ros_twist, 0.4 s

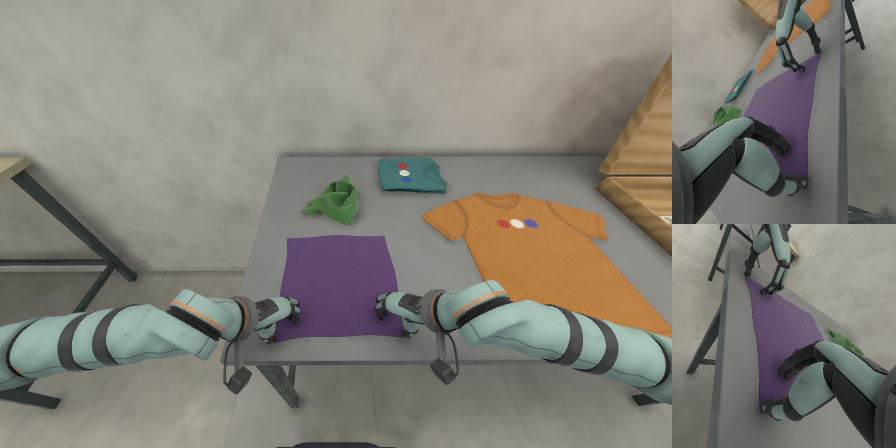R 380 -113 15, 0 0 -100, 69 72 0, 38, tips 13 14 104, 18 65 105, 4 65 105. L 370 104 15, 0 0 -100, -73 68 0, 37, tips 13 -15 105, 17 -64 105, 4 -65 105. Base. Head 0 35. Camera 183 0 507, 69 0 -72, 0 -100 0

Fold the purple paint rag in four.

right_twist: {linear: {x: 0.000, y: 0.000, z: -0.003}, angular: {x: 0.00, y: 0.00, z: 0.00}}
right_gripper: {position: 0.038}
right_thumb: {thumb_x: 0.000, thumb_y: 0.000, thumb_z: 0.000}
right_index: {index_x: 0.000, index_y: 0.000, index_z: 0.000}
right_middle: {middle_x: 0.000, middle_y: 0.000, middle_z: 0.000}
left_twist: {linear: {x: 0.000, y: 0.000, z: -0.003}, angular: {x: 0.00, y: 0.00, z: 0.00}}
left_gripper: {position: 0.037}
left_thumb: {thumb_x: 0.000, thumb_y: 0.000, thumb_z: 0.000}
left_index: {index_x: 0.000, index_y: 0.000, index_z: 0.000}
left_middle: {middle_x: 0.000, middle_y: 0.000, middle_z: 0.000}
cmd_vel: {linear: {x: 0.000, y: 0.000}, angular: {z: 0.000}}
head: {pan: 0.00, tilt: 0.00}
